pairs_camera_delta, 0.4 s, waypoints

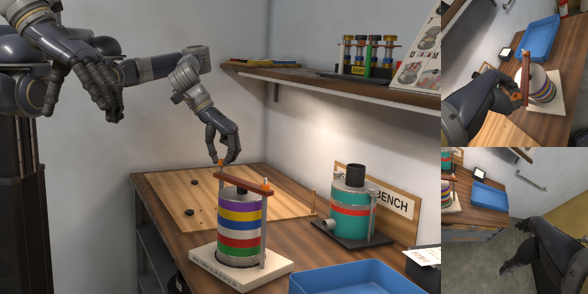R -217 -56 700, -2 97 24, 98 6 -18, 96, tips 15 -12 123, 21 106 124, 4 106 125, -13 107 122, -28 104 102. L 2 33 1184, -1 97 23, -93 -10 34, 14, tips 15 -33 124, 24 -61 125, 6 -63 125, -10 -43 56, -22 -42 51. Base. Camera 589, 2 -97 -24

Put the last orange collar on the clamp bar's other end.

R: rotation rx=-0.1 ry=+0.0 rz=+0.0 thumb thumb_x=+0 thumb_y=+0 thumb_z=+0 | L: position x=+0 y=+3 z=+1 grip=-14 thumb thumb_x=+1 thumb_y=-9 thumb_z=-3 index index_x=+0 index_y=+3 index_z=-1 middle middle_x=+0 middle_y=+6 middle_z=-2 ring ring_x=+0 ring_y=+0 ring_z=+0 little little_x=+0 little_y=+0 little_z=+1 | base forward=+0 left=+0 turn_left=+0.0
